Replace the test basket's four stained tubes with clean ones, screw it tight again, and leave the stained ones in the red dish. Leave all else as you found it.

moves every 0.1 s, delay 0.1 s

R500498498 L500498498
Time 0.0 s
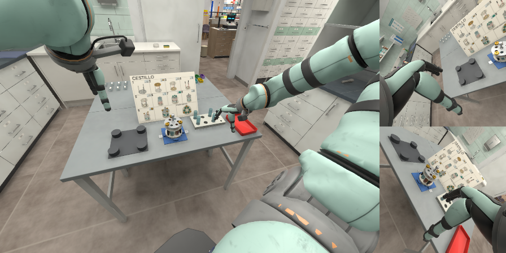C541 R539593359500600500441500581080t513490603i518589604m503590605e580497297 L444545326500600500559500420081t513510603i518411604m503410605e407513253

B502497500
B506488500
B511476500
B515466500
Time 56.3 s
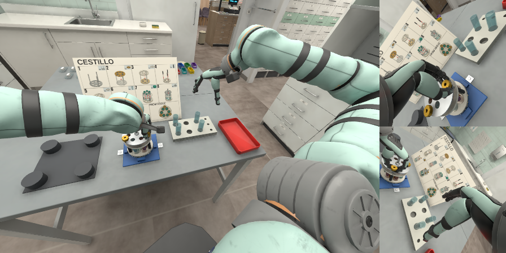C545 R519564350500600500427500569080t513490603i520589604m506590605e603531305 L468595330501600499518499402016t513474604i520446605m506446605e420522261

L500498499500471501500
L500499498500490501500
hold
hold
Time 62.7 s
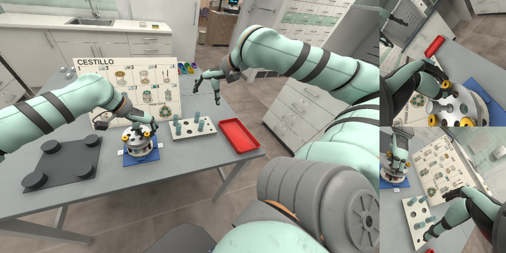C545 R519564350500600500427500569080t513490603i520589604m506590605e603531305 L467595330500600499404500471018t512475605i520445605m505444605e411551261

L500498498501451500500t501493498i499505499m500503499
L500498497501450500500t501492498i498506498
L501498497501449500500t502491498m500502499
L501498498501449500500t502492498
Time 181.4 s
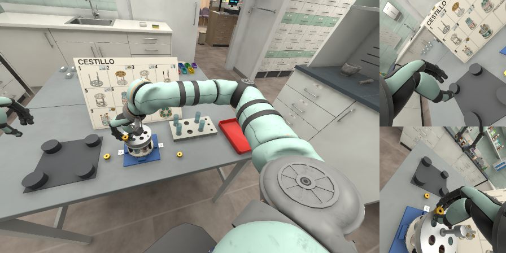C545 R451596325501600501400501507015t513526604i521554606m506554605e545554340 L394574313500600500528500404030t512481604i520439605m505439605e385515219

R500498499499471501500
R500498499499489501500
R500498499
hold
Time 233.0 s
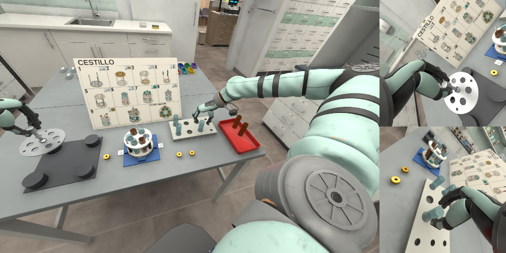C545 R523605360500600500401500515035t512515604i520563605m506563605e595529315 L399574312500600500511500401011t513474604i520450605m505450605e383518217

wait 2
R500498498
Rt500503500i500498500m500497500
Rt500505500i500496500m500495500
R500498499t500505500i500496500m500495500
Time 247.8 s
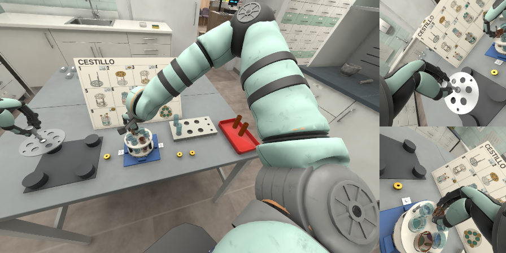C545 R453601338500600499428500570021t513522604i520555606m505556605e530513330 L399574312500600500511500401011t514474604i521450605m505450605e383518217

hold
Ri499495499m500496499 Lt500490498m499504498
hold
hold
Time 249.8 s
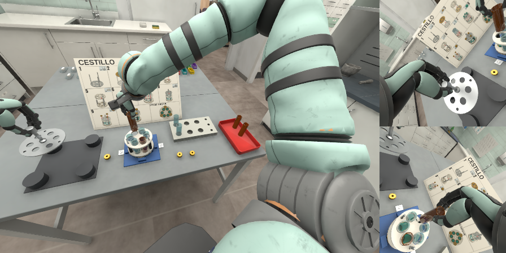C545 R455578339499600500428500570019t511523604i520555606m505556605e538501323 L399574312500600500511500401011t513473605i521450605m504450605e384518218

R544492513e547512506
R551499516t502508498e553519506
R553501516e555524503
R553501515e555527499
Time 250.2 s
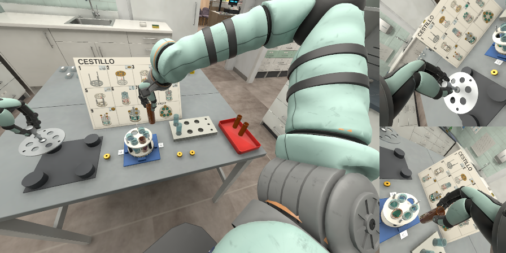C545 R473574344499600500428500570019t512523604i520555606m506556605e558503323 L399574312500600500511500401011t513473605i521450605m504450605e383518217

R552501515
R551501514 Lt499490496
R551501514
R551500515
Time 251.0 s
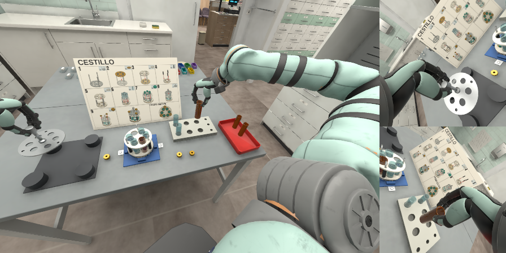C545 R518576357499600499428499569019t512523604i520555606m506556605e600529309 L399574312500600500511500401011t512473604i521450605m504450605e383518217

R551500515501501498500 Lt501491498
R551500515
R551501515e512518482
R549508514e509518485
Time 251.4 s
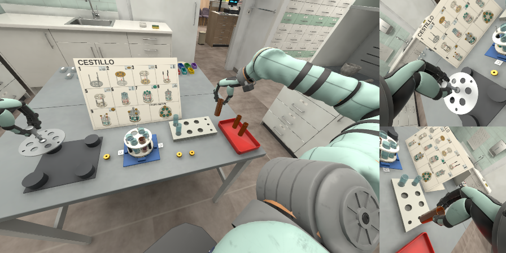C545 R540576364499600500428500570019t512523604i520555606m506556605e609538298 L399574312500600500511500401011t512473604i521450605m504450605e383518218

R545517512
R533527509e504501491
R519534505e502490495
R509529501e500488499 Lt502490497i499506499
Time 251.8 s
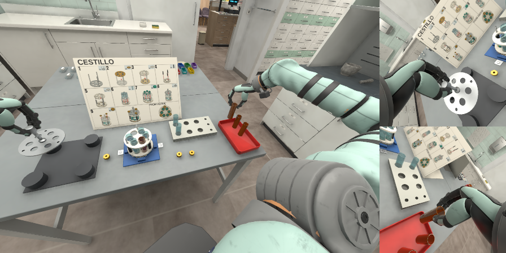C545 R557586369499600500428500570019t512523604i520555606m506556605e612544291 L399574312500600500511500401011t512473604i521450605m504450605e383518218

R503520499e498490503
R500510498500500500500e498494503
hold
hold
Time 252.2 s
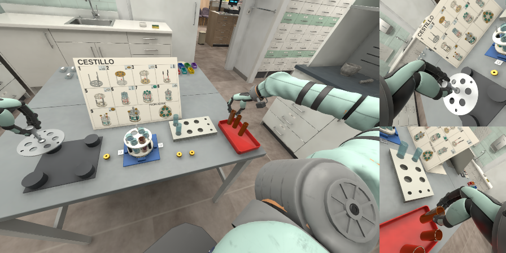C545 R559594369500600500428500570019t512523604i520555606m506556605e612540291 L399574312500600500511500401011t513473604i521450606m504450605e383518217

hold
hold
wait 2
R499497499
hold
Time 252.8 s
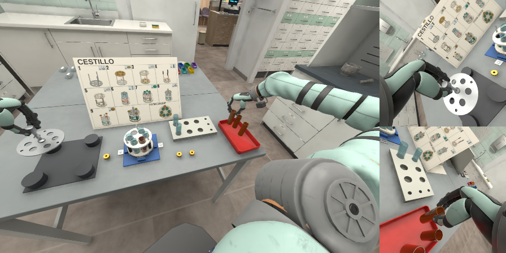C545 R559594369500600500428500570019t512523604i520555606m506556605e612540291 L399574312500600500511500401011t513473604i521450606m504450605e383518217

Ri500497499m499496498
hold
hold
R500508498
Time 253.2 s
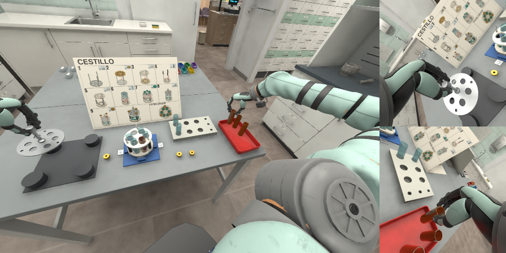C545 R558594369500600500428500570019t512523604i520555606m505556605e612540291 L399574312500600500511500401011t513473604i521450606m504450605e383518217

R500518498e496491507 Li498507497m501505498
R500518498e495488508
R500515498e495490508
R499511498e495493508
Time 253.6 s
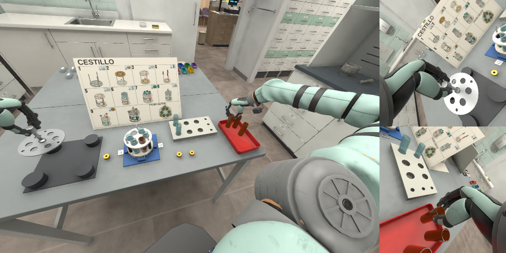C545 R558601369500600499428500570019t512523604i520555605m505556605e611537293 L399574312500600500511500401011t513473604i521451605m506450605e383518217

R500507499e497495505
hold
R500499498
hold
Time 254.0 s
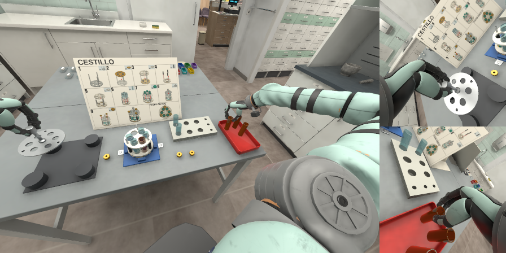C545 R558605369500600500428500570019t512523604i520555605m505556605e610535295 L399574312500600500511500401011t513473604i521451605m506450605e383518218

hold
Rt500505499m500497499
Rt500502500i500499500m500499500
Rt500499500i500501500m500501500
Rt500499500i500502500
Rt500498500i500502500m500502500
Rt500498500i500503500m500503500
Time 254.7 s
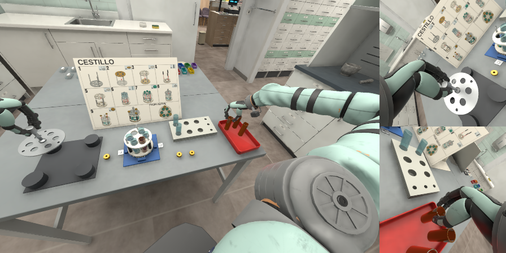C545 R558605369500600500428500570022t512522604i520556605m504557605e610535295 L399574312500600500511500401011t513473604i521451605m506450605e383518218

Rt500495500i500507500m500506500
Rt500495500
Rm501503500
hold
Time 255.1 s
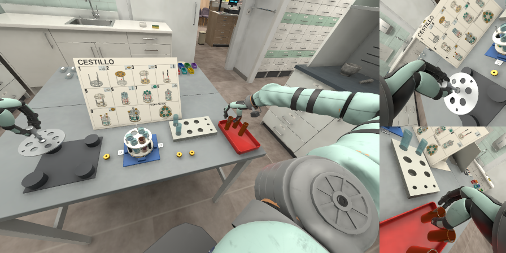C545 R558605369500600500428500570033t512517604i520563606m505563605e610535295 L399574312500600500511500401011t513473604i521451605m506450605e383518218

R500496499
R500488499t501499500 Lt502490497i498506498
R498479498
R484476497
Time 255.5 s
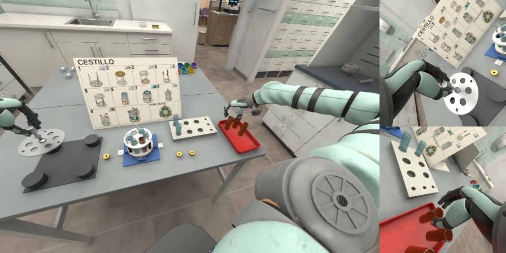C545 R558602369500600500429500570035t512516604i520563606m505563605e611535294 L399574312500600500511500401011t514474604i520450605m506450605e383518217

R469478497
R456486497
R448495497
R446498497
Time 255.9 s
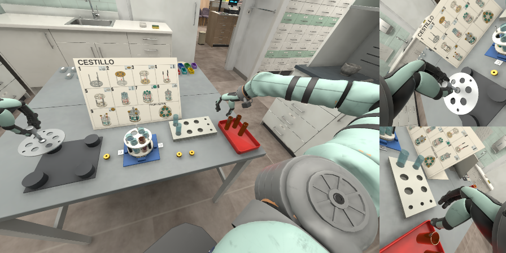C545 R543595369500600500429500570035t513516604i520563606m505563605e608532299 L399574312500600500511500401011t514474604i520450606m506451605e383518218

R446498496
R445498495
R446498495
R446498496e461491532
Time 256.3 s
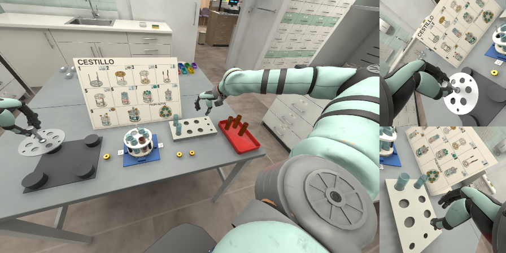C545 R519595368500600499428501570035t513516604i520563606m505563605e597528312 L399574312500600500511500401011t514474604i520450606m506451605e383518217

R446498496
R451499496
R458504496
R475512498
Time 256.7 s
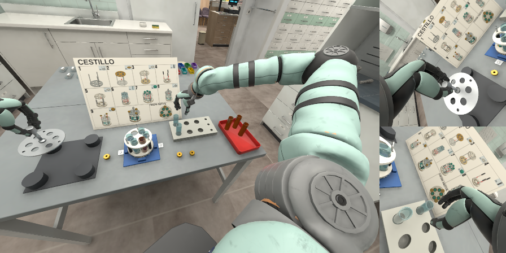C545 R497596367501600499428501570035t513516604i520563606m505563605e581525325 L399574312500600500511500401011t514474604i520450606m506451605e383518217

R491518498
R500517499
R501513499
R501506499
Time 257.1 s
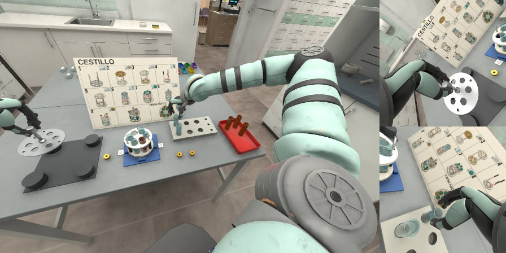C545 R492603367500600500428500570035t513516604i520563606m505563605e573527330 L399574312500600500511500401011t514474604i520450606m506451605e383518217

hold
hold
hold
Lt500490496i499506498m499504498
hold
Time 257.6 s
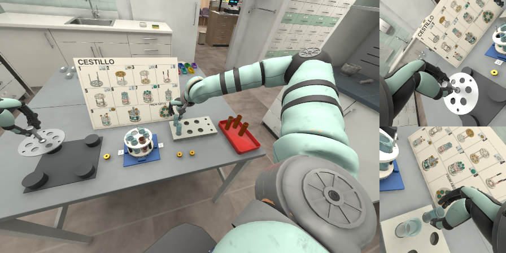C545 R492604367500600500429500570035t513516604i520563606m505563605e573528330 L399574312500600500511500401011t514474604i520450606m506451605e383518217

R501499499
hold
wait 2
R501498499t500505500i500494500m500496500
hold
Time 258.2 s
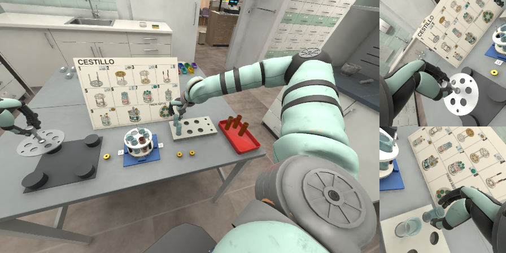C545 R492605367500600500429500570035t513516604i520563606m505563605e573528330 L399574312500600500511500401011t514474604i520450606m505451605e383518217

R501498498t500505500i500494500m500496500
Rt500504500i500494500m500496500
Rt500504500i500494500m500496500
Rt500504500i499494499m500496500 Lt499490497
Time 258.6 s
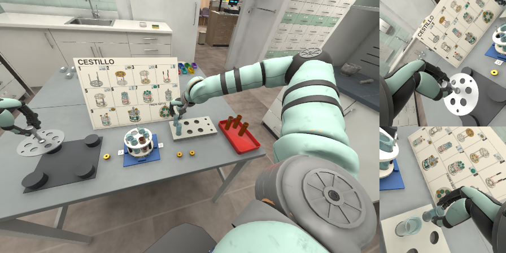C545 R493605367500600500428500570023t513521604i521556606m505558605e573528330 L399574312500600500511500401011t514474604i520450606m505451605e383518217

Rt500499500i499499499m500496500
Rt500501499i499498499m500501500
Rt500507498i499496499m500500499
Rt501512497i499494499m500498499
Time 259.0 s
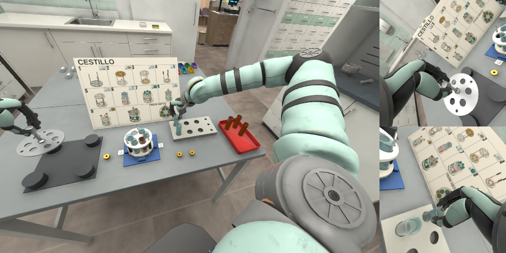C545 R493605367500600500429500570022t513520605i520554605m505555605e573528330 L399574312500600500511500401011t513473604i520450606m505450605e383518217

Rt501514497i499492498m500495498
hold
Rm499494498
Rt502511497
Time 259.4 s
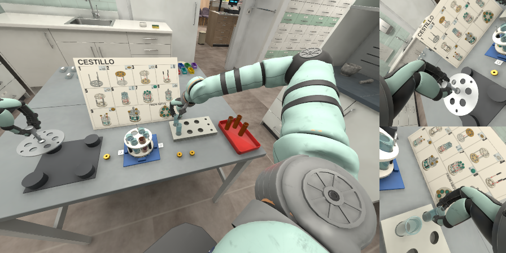C545 R493605367500600500429500570019t512523604i520554606m506556605e573528330 L399574312500600500511500401011t513474604i520450605m505450605e383518217

R500497499
R500490499
R501481499
R501475498
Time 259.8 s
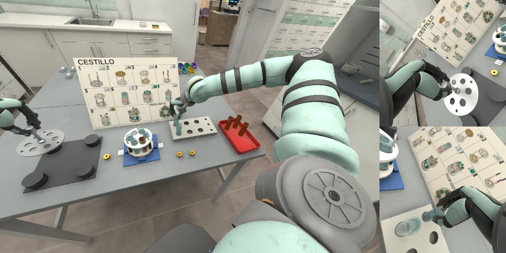C545 R493603367500600500429500570019t512523604i520553606m505555604e574527330 L399574312500600500511500401011t513474604i520450605m505450605e383518217

R500471498
R500463499
R499456498
R495455493501500501500e500486494 Lt501490498
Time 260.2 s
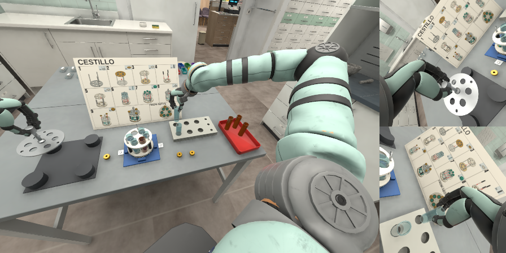C545 R493590367500600500429500570018t513523604i520553605m505555604e577524327 L399574312500600500511500401011t513474604i520450605m505450605e383518217

R488459487502500502500
R477474478503500503500
R468490470504500504500
R464497467505500505500
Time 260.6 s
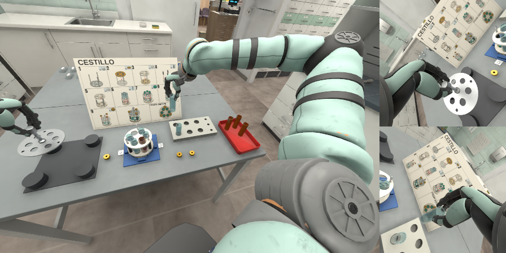C545 R487575362497600503429496570018t513523604i520553605m505555604e576519325 L399574312500600500511500401011t513474604i520450606m505450605e383518217

R463499466505500506500
R464499465505500506500e467493508
R465499466505500506500e464492507
R467499468505499505500e463494506
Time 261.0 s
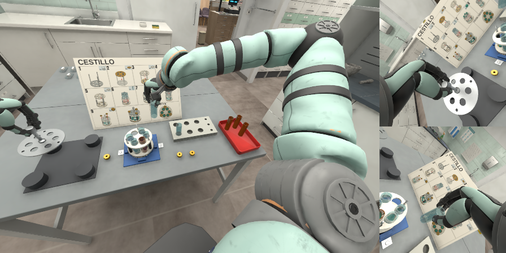C545 R470575348489599511430485569018t513523604i520553605m505555604e564515329 L399574312500600500511500401011t513473604i520450606m505450605e383518217

R471499472504499505500e465496504
R479500479503500504500
R486499486502500503500
R494499492
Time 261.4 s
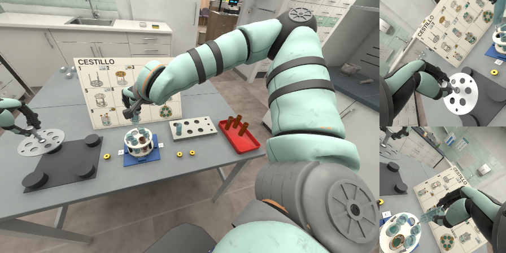C545 R457575337483597517431476568018t513523604i520553605m505555604e550513331 L399574312500600500511500401011t513473604i520450606m505450605e384518217

hold
R501498499
hold
R501500499t500512497m501496499
